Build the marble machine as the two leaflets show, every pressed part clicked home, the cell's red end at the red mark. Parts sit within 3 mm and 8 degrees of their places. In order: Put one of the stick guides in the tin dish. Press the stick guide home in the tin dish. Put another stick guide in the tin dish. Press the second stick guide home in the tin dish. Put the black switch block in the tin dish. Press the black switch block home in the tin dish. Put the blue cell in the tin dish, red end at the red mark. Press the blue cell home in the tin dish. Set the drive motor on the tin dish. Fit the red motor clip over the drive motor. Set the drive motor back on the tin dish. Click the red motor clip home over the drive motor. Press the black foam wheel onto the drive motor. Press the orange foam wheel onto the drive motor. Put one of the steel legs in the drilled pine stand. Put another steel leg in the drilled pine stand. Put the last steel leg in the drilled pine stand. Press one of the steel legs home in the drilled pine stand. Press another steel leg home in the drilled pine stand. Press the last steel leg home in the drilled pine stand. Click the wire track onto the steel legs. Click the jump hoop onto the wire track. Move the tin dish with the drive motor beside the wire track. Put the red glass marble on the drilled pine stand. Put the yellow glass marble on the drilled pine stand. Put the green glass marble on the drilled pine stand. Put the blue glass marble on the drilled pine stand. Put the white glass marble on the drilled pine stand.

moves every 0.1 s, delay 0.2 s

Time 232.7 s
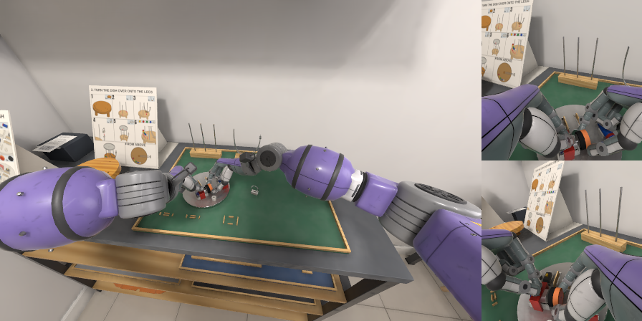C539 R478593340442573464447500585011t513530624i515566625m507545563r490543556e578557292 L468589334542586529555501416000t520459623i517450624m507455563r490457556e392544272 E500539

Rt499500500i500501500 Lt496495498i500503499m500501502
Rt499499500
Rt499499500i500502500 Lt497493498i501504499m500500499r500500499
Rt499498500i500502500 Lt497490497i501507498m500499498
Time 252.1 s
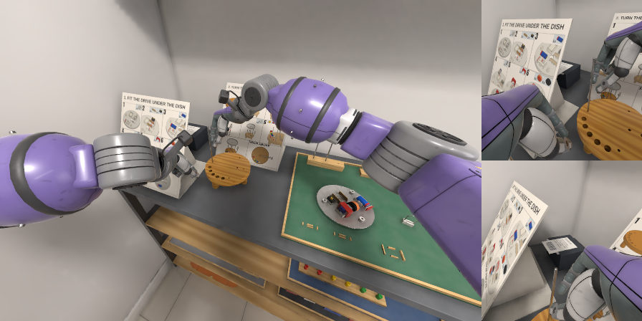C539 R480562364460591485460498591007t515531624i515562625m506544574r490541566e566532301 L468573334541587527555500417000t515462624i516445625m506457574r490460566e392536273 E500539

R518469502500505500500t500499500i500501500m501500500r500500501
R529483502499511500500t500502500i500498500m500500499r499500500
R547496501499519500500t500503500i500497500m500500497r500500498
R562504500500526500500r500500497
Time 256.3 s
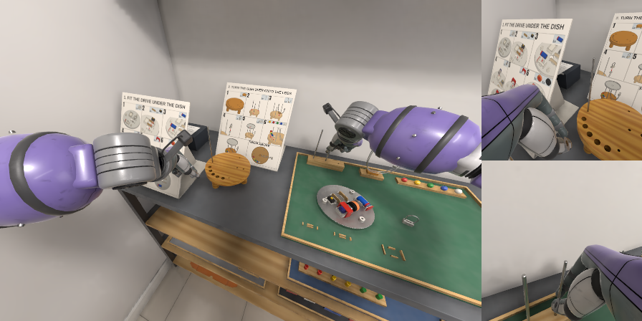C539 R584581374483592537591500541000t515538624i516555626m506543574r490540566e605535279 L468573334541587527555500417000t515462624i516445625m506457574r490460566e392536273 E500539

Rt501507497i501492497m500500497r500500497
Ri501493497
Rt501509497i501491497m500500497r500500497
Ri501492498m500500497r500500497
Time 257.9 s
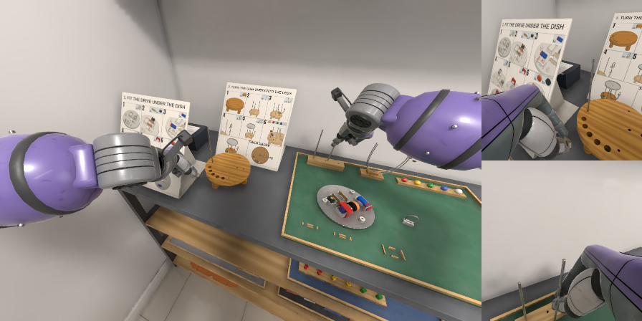C539 R579563362483590540591499541000t515539625i516553626m506544565r490542557e610529273 L468573334542587527555500417000t515462624i516445625m506457574r490460566e392536273 E500539

R455496502500492500500e484498518
R441501507500489499500e477499525
R432501508500486499500e471499529
R430500508501486499500e467500529
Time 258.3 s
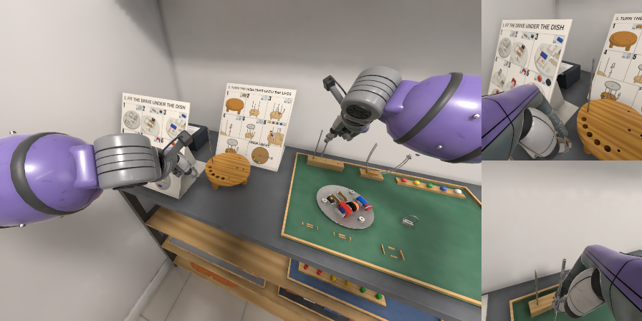C539 R564561361479590538587499549000t515539625i516553626m506544565r490542557e604528280 L468574334541587527555500416000t515462624i516445625m506457574r490460566e392537273 E500539

R429499509501486500500e462499529
R429500509501486500500e459499527
R429504508501486499500e457501524
R429510508501486499500e455504521
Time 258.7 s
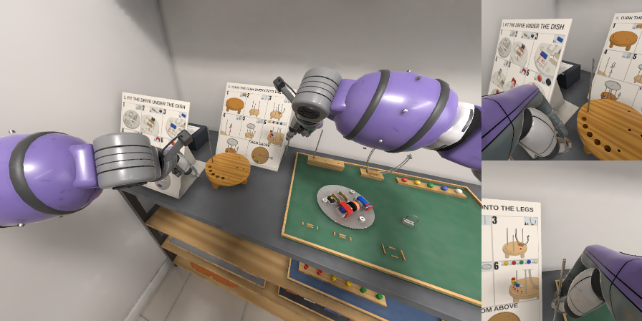C539 R533560365473590533574498567000t515539625i516553626m506544565r490542557e588526293 L468573334541587527555500417000t515462624i516445625m506457574r490460566e392536273 E500539

R439512507501488500500e460506516
R459507505501492500500e471504510
R477503503500495500500e483502505
R492501501e496501501
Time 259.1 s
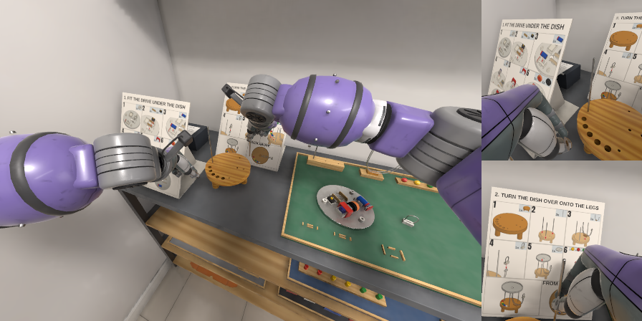C539 R505564368469591528561496579000t515539625i516553626m506544565r490542557e571528300 L468573334541587527555500417000t515462624i516445625m506457574r490460566e392536273 E500539

hold
hold
hold
hold
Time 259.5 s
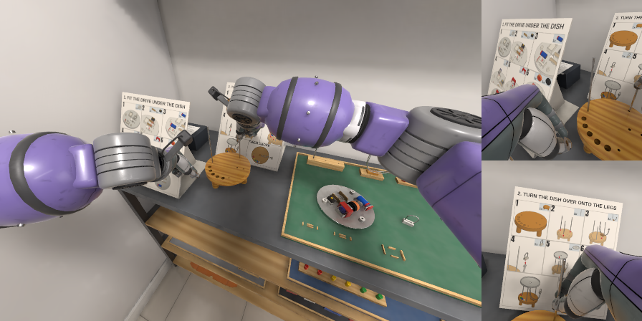C539 R501564368468591527558496581000t515539625i516553626m506544565r490542557e569528300 L468573334541587527555500417000t515462624i516445625m506457574r490460566e392536273 E500539

R500503499503501501500
R500505499505502501500
R501505499
R501503499
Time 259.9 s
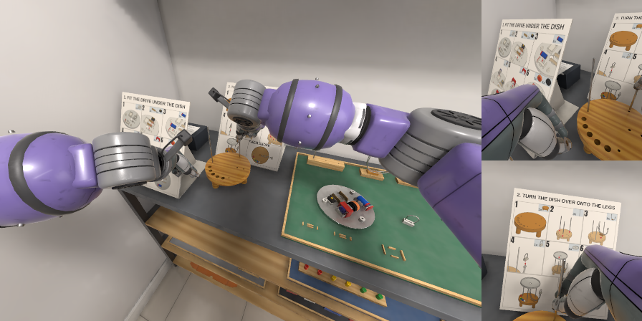C539 R501565368467589531559494580000t515539625i516553626m506544565r490542557e570529300 L468573334541587527555500417000t515462624i516445625m506457574r490460566e392536273 E500539

R500503500
hold
R500502500
R500502500
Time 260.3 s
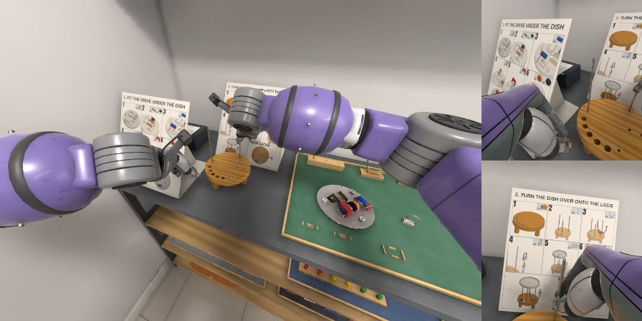C539 R501567368467589532560493580000t515539625i516553626m506544565r490542557e570530300 L468573334541587527555500417000t515462624i516445625m506457574r490460566e392536273 E500539

hold
hold
hold
R500503500
R500505500
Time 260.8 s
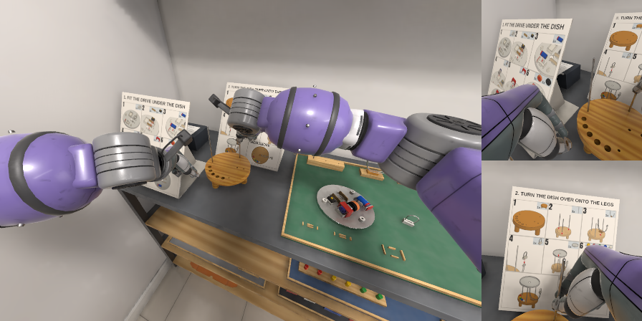C539 R501567368467589532560493580000t515539625i516553626m506544565r490542557e570531300 L468573334541587527555500417000t515462624i516445625m506457574r490460566e392536273 E500539

R500505500
R500503500t502506498i501494498
Rt500502499i500498499
Rt500499500i500501500
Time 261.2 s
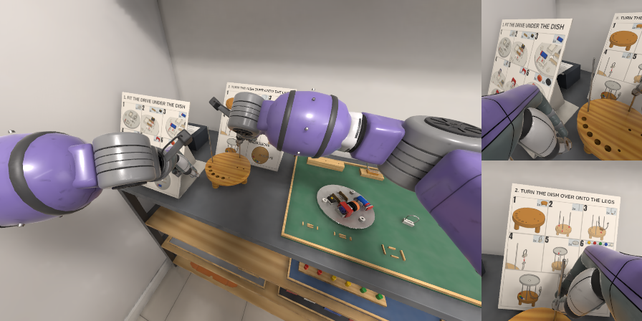C539 R501569368467589532560493580000t515539625i516553626m506544565r490542557e570532300 L468573334541587527555500417000t515462624i516445625m506457574r490460566e392536273 E500539

Rt500499500i500501500
Rt500498500i500502500
Rt500498500i500502500
Rt500495500i499507500m500500501r500499501
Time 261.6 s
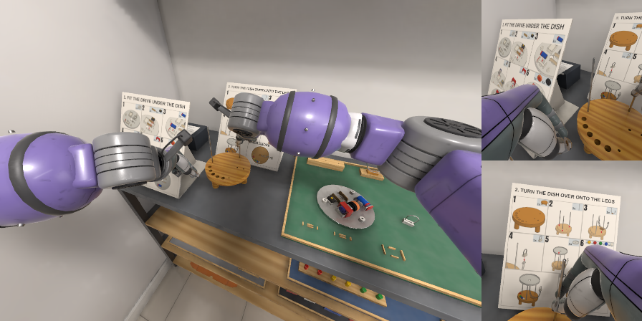C539 R501569368467589532560493580000t515536625i516555626m506544565r490542557e570532300 L468573334541587527555500417000t515462624i516445625m506457574r490460566e392536273 E500539

Rt500493500i499509500m500501503r500499505
Rt500496500i499507500m500501504r500499505
Ri500503500m500499507r500499506
Rm500498505r500499504
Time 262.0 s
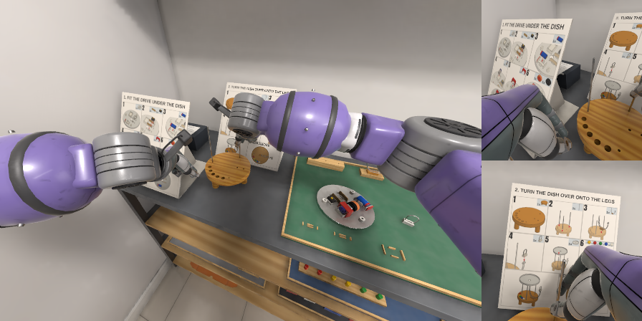C539 R501569368467589532560493580009t515531625i515563626m506545568r490541562e570532300 L468573334541587527555500417000t515462624i516445625m506457574r490460566e392536273 E500539

Rm500499504r500499503
Rm500500502
Rm500500502r500500501
hold
hold
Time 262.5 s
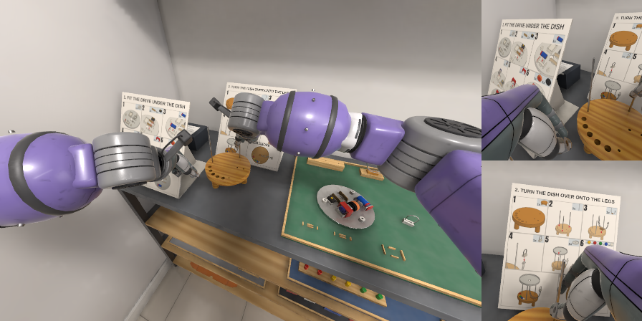C539 R501569368467589532560493580008t515531625i516563626m506543574r490540566e570532300 L468573334541587527555500417000t515462624i516445625m506457574r490460566e392536273 E500539

R502495498
R504489496
R507482494
R508477492t500502499i500497499e510486497
R508468492t500502500e508479497
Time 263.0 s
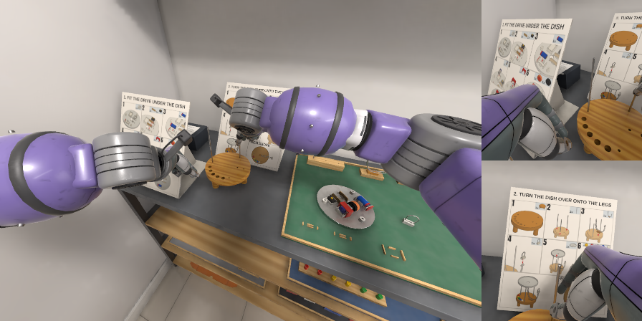C539 R503563366467589532560493580008t515531625i516563626m506543574r490540566e572530300 L468573334541587527555500417000t515462624i516445625m506457574r490460566e392536273 E500539

R508463493
R516471497499502500500
R527484500499505501500
R544498504499509501500
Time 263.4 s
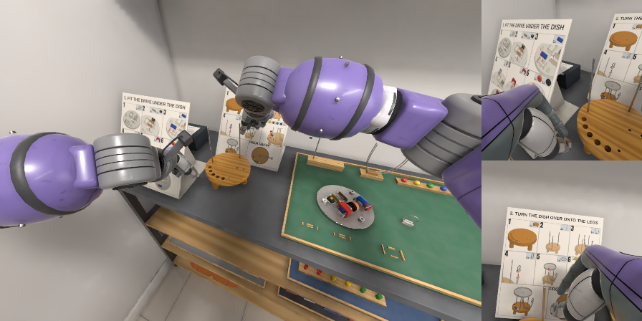C539 R509551364468589532562494579004t515533625i516561625m506543574r490540566e576523298 L468573334542587527555500416000t515462624i516445625m506457574r490460566e392536273 E500539

R558507507498512501500e532502485
R567511508498514501500
R570511508498514500500
R569512508498514500500e530506480
